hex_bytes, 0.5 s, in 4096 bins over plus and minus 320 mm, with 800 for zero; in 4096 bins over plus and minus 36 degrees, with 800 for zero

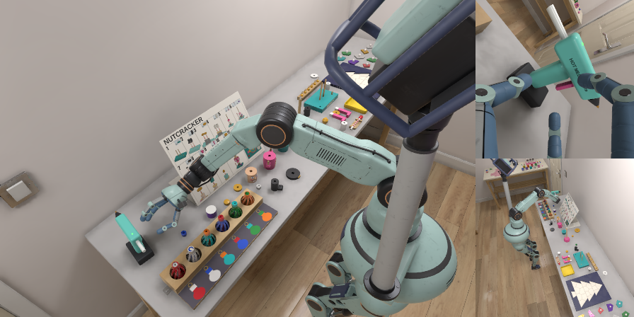R -345 850 582, -69 34 -63, -71 -47 52, 68, tips 0 -41 147, 36 21 147, -37 21 147. Base. Camera 970, -4 70 71, 100 6 0

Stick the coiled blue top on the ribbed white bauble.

77F736790B3632879AB928008467F77BD7D97F48467D97F4800800800
